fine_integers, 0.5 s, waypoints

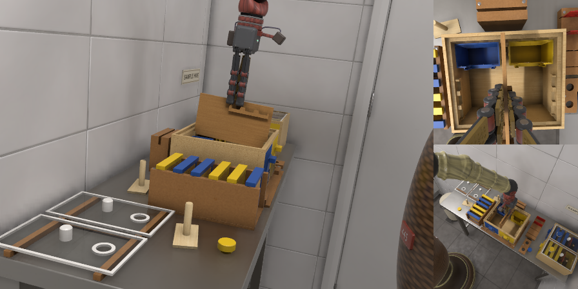R 548 -399 216, 6 -1 -100, -11 -99 0, 5. Base. Camera 444 682 349, 13 -96 -24, -98 -15 11
54757,-39881,21568,31339,-1655,1019,534,0,0,0

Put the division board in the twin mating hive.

55479,-39978,14241,31327,-1651,70,0,-8,2,-1
